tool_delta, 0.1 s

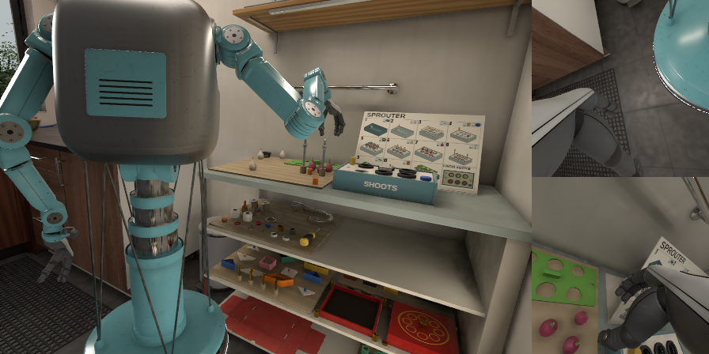R 262 72 1134, 1 100 -1, 89 0 46, 60, tips 15 9 124, 24 85 125, 7 84 126. L -677 563 812, -12 83 -55, 8 -54 -84, 96, tips 15 12 123, 21 -106 124, 4 -106 125. Base. Camera 1007, 1 23 97, 100 -4 0

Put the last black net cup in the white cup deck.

R555491505500500500501t500500500i500500500m500500500 L500500500 B500500500
